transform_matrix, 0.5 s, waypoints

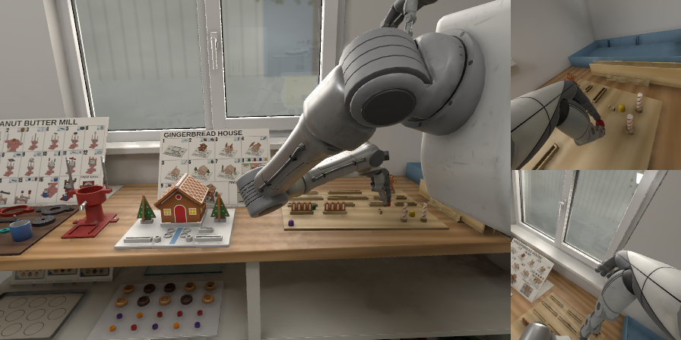R 539 -56 1395, 17 28 -94, 98 4 19, 104, tips 9 -10 133, 25 112 135, 7 113 135, -11 113 131. L 524 -83 908, -23 -25 -94, -68 74 -3, 4, tips 16 -35 134, 17 -62 135, 7 -47 73, -11 -44 65. Base. Camera -309 477 1281, 95 -15 -27, -16 -99 -2
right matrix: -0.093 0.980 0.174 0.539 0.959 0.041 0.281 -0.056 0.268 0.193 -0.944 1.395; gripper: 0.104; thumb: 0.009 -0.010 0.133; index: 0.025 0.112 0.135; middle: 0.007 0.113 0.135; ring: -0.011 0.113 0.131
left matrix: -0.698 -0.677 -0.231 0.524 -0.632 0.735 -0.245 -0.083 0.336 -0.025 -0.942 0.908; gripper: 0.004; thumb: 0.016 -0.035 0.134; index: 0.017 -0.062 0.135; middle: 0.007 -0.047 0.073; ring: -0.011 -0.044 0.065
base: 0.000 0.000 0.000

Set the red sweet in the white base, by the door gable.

right matrix: -0.093 0.980 0.175 0.539 0.959 0.041 0.279 -0.054 0.266 0.193 -0.944 1.395
left matrix: -0.442 -0.889 -0.121 0.521 -0.823 0.456 -0.339 0.024 0.356 -0.050 -0.933 0.929; gripper: 0.000; thumb: 0.017 -0.046 0.131; index: 0.019 -0.052 0.131; middle: 0.007 -0.048 0.068; ring: -0.011 -0.045 0.061
